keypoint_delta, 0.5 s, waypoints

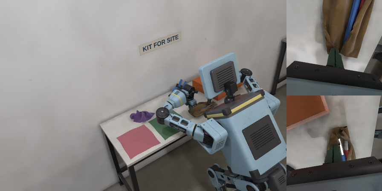R 407 1180 1526, -8 100 -5, 49 -1 -87, 2. L 238 1179 1439, 8 100 5, 47 1 -88, 1. Base. Camera 1213, -7 56 82, 99 13 0

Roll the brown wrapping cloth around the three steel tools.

R500517500501500495497500503 L501518500497499504501499496
